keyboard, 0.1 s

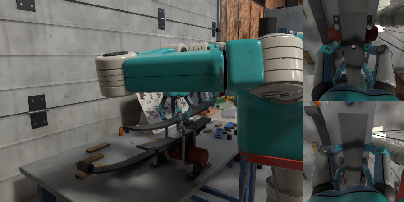R 205 185 920, 11 99 12, 12 11 -99, 58, tips 0 -37 123, 35 0 123, 0 34 122, -38 0 123. L 79 197 768, 1 100 0, 100 -1 10, 58, tips 0 36 122, 36 0 122, 0 -36 122, -36 0 123. Base. Camera 381, 0 17 98, 100 3 0

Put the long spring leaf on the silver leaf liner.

R> f5 x15 ring 0 0 -1 L> d1 f5 w1 j1 x15
